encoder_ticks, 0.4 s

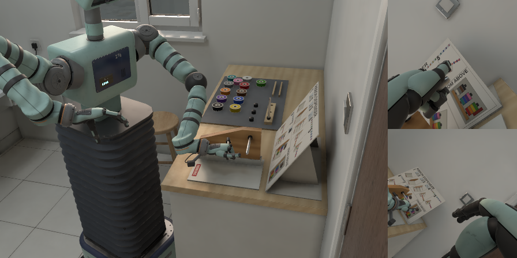R joints 9 138 -30 127 -113 -39 -121, 397 -304 339, 35 36 -87, 61 61 50, 81, tips 13 -10 103, 18 89 104, 3 90 105. L joints 69 13 -89 66 138 113 -97, 609 51 91, 62 25 -75, -64 -39 -66, 0, tips 46 -84 66, 20 -39 47, 4 -38 45. Torso joints 290. Base. Camera 1145 -892 875, -52 69 -51, 81 58 -5
2151,3614,1709,3493,764,1604,671,81,13,-10,103,18,89,104,3,90,105,2837,2191,1038,2793,3616,3334,939,0,46,-84,66,20,-39,47,4,-38,45,290,0,0,2048

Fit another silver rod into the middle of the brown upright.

2149,3612,1711,3492,764,1606,669,81,13,-10,103,18,89,104,3,90,105,2794,2146,1025,2692,3640,3276,909,0,46,-84,66,20,-41,47,4,-41,44,290,0,0,2048
